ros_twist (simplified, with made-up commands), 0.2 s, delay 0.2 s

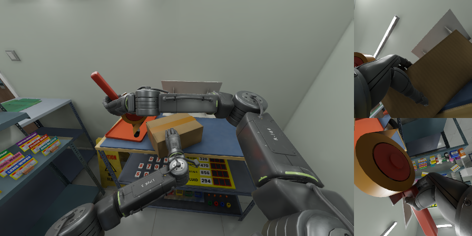R 618 -38 1176, 98 8 19, 8 72 -69, 14, tips 18 29 103, 16 58 106, 2 53 106, -11 50 101, -22 48 91. L 531 -239 944, 73 -24 -64, -61 19 -77, 81, tips 13 11 103, 17 -87 105, 3 -90 105, -11 -90 102, -24 -88 86. Base. Head -28 33. Camera 133 -43 1367, 74 -39 -55, -47 -88 0

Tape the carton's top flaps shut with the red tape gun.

right_twist: {linear: {x: 0.011, y: -0.193, z: 0.124}, angular: {x: 0.61, y: -0.14, z: 0.00}}
right_gripper: {position: 0.000}
right_thumb: {thumb_x: 0.000, thumb_y: 0.000, thumb_z: 0.000}
right_index: {index_x: 0.000, index_y: 0.000, index_z: 0.000}
right_middle: {middle_x: 0.000, middle_y: 0.000, middle_z: 0.000}
right_ring: {ring_x: 0.000, ring_y: 0.000, ring_z: 0.000}
right_little: {little_x: 0.000, little_y: 0.000, little_z: 0.000}
left_twist: {linear: {x: -0.001, y: 0.004, z: 0.073}, angular: {x: 0.00, y: 0.00, z: 0.00}}
left_gripper: {position: 0.080}
left_thumb: {thumb_x: 0.000, thumb_y: 0.000, thumb_z: 0.000}
left_index: {index_x: 0.000, index_y: 0.000, index_z: 0.000}
left_middle: {middle_x: 0.000, middle_y: 0.000, middle_z: 0.000}
left_ring: {ring_x: 0.000, ring_y: 0.000, ring_z: 0.000}
left_little: {little_x: 0.000, little_y: 0.000, little_z: 0.000}
cmd_vel: {linear: {x: 0.000, y: 0.000}, angular: {z: 0.00}}
head: {pan: 0.00, tilt: 0.00}
